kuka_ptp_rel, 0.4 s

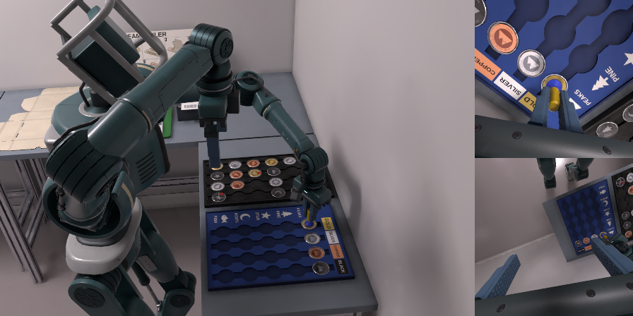R joints 157 36 -112 101 -36 102 -120, 318 -152 518, 0 0 -100, 0 100 0, 110. L joints 83 23 -108 72 -90 69 -88, 535 129 56, 0 1 -100, -66 76 0, 15. Torso joints 456. Base. Camera 437 -905 1059, -9 79 -61, 100 8 -4

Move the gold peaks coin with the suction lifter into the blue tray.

R: PTP_REL {A1 -0.04, A2 -0.14, A3 0.01, A4 -0.09, A5 0.01, A6 -0.01, A7 0.01}
L: PTP_REL {A1 -1.39, A2 3.11, A3 1.33, A4 1.72, A5 0.36, A6 -3.65, A7 -1.84}
L: GRIP(0.2)
